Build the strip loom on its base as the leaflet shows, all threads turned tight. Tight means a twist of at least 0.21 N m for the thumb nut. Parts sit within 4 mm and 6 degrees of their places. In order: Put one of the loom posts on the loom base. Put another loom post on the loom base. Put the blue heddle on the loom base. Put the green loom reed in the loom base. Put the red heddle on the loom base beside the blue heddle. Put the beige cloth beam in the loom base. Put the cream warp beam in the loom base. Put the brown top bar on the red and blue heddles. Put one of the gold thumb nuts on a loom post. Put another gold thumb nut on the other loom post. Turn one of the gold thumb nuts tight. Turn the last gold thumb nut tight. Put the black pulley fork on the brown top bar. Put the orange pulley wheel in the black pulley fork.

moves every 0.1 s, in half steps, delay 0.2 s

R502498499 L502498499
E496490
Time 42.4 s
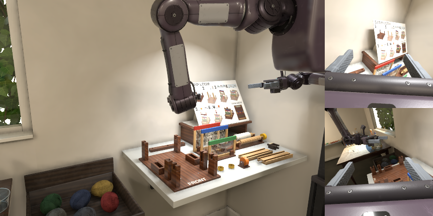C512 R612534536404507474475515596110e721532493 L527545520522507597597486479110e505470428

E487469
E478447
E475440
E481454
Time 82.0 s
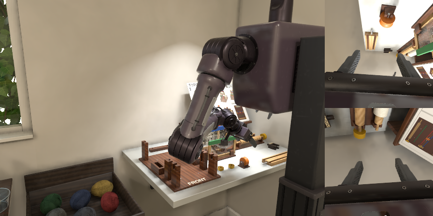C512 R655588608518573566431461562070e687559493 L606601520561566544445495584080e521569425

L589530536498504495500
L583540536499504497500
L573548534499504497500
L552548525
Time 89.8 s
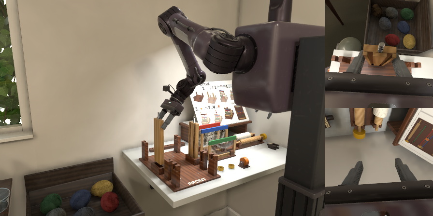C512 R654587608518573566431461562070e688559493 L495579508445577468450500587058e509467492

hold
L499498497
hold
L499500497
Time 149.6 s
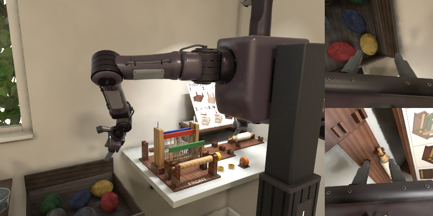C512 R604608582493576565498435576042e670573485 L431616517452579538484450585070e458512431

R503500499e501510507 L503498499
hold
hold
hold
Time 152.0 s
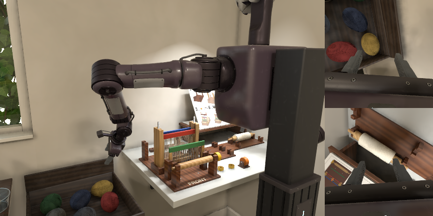C512 R624606600507583555464554424059e660583499 L432618517452579538484450585070e459515430

R518520523489434454500e545470561
R516522522489436456500e556456561 L501498498
R514522519491450466500e550456550
R507522514495466476500e537464536
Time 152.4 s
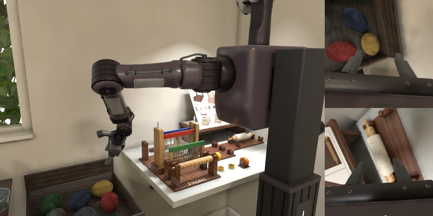C512 R629611606510585552532547418059e670576511 L432618517452579538484450585070e459515429

R500518509497482488500e523476523
R499514506e512486514
R500508504e506494507
hold
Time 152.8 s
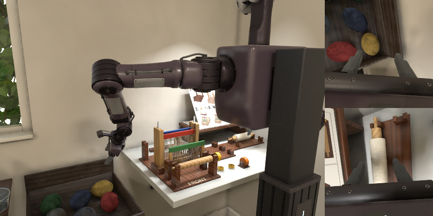C512 R629615608511585552545542421059e676570516 L432618517452579538484450585070e459515430

hold
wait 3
R499500497
hold
hold
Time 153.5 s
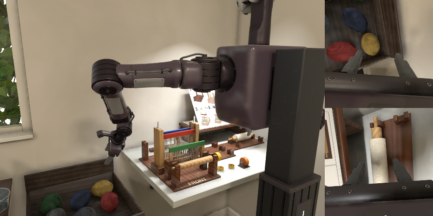C512 R629616609511585552544542421059e677570516 L432618517452579538484450585070e459515429

R501498498
hold
R500502500
R497518507499498502500
R494534515
R494540519
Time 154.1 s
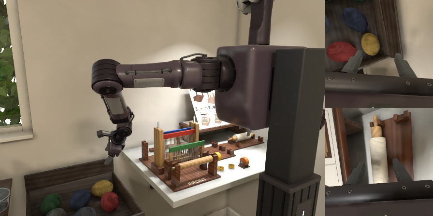C512 R628618609510585551545542421059e677569517 L432618517452579538484450585070e459515429

R498540521
R500532515
R500522511
R500510504
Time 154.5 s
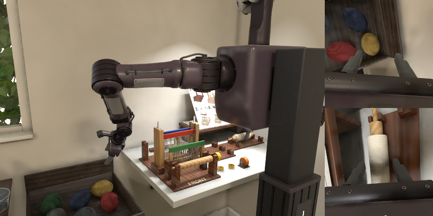C512 R627626613510585551545542421059e679566521 L432618517452579538484450585070e459515429

hold
hold
R501500498500498500460
R501500498500498500460
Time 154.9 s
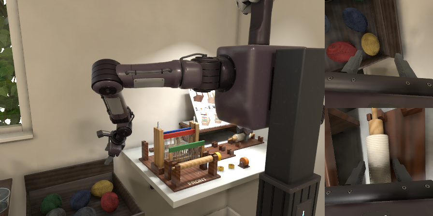C512 R627628615510585551545542421059e679566522 L432618517452579538484450585070e459515429

R501500498502500501460
R503500499502500501460
R503498499500500500490
R501498498500500500490
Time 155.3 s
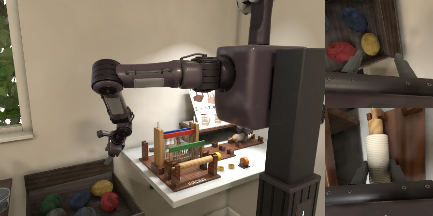C512 R627628614509585552545543422044e679565522 L432618517452579538484450585070e459515429

R501486498500500500490
R501466498
R500448489500496500500
R502442470498486499500
R498438449496476498500
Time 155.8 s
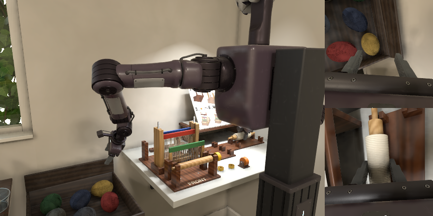C512 R627623614509585552546543422044e678566521 L432618517452579538484450585070e459515429

R487432434495466496500
R475430428495458496500e517480507
R459434430493454495500e541442542
R444440432494450493500e542418564
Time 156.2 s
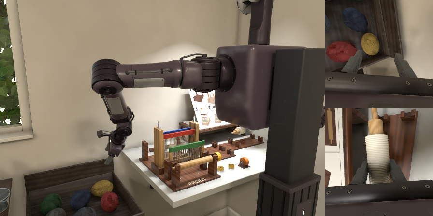C512 R625609602500586551562540433044e681565517 L432618517452579538484450585070e459515429

R432446436495446491500e531410574
R429454443495448491500e513416575
R431462453495452491500e498430571
R435466459496454494500e486444562
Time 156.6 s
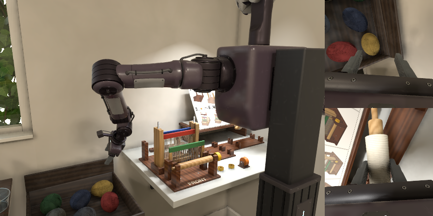C512 R610595587485588544587533464044e688547532 L432618517452579538484450585070e459515429

R440472463498456495500e478452556
R443476466498460495500e472462553
R443476471501460494500e467468551
R437478470501458494500e460472552
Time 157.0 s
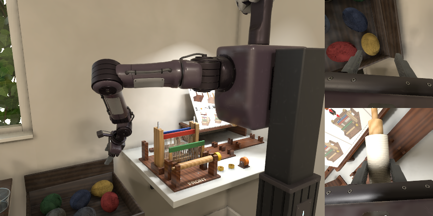C512 R597590580477590537596528491044e683537545 L432619517452579538484450585070e459515429

R432480471501456494500e451474553
R429480472501452492500e442476553
R421478470504446491500e433478554
R413480469505442493500e422476549
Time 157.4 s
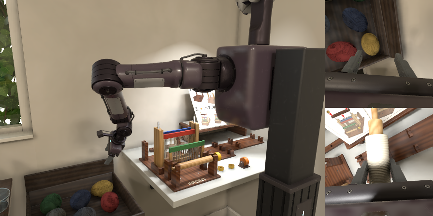C512 R583586574471591529595523523044e673531556 L432618517452579538484450585070e459515429

R411482470505442493500e421468546
R412486471505444493500e419460541
R412488473507444494500e418454534
R411490474509442495500e416450527
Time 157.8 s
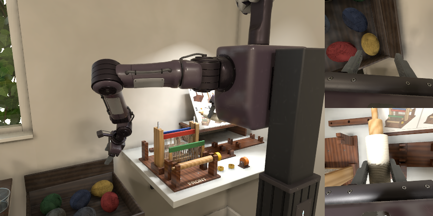C512 R561582566467593517574514566044e655523567 L431619517452579538484450585070e459515429

R409494474509442495500e411444520 Le498500506
R408498475510444498500e408456512
R407500477510442498500e411474505
R406506477510442498500
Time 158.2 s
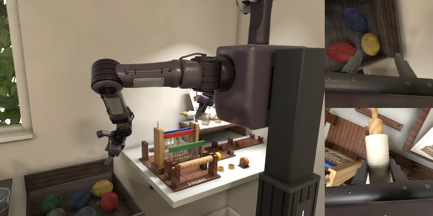C512 R542581562466594509543507590044e635512571 L431619517452579538484450585070e459515429

R403512478509444500500
R404520480510446502500
R408530482510448502500
R414542482508450501500
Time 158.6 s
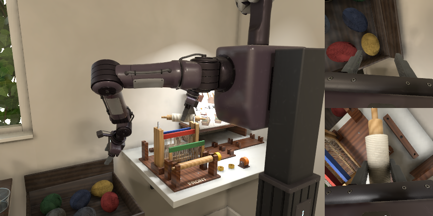C512 R520584557465594500500500600044e614511569 L431619517452579538484450585070e459515429

R421556486507454503500
R439566489507460505500
R464568493505468504500
R485556495503478503500
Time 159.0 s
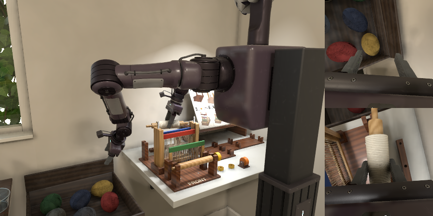C512 R501595554466594493463494593044e596515563 L431619517452579538484450585070e459515429

R496536498503488503500
R503520499
R504512500500500500500
R503508499
